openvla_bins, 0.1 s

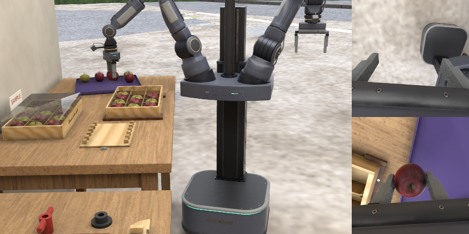R -329 -220 2252, 2 95 31, -47 -26 84, 53. L 593 -296 1924, 3 95 31, -96 -6 26, 110. Base. Camera 578, -3 -95 -31

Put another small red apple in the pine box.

139 131 113 129 122 125 110 128 128 128 128 128 128 255 128 128 128
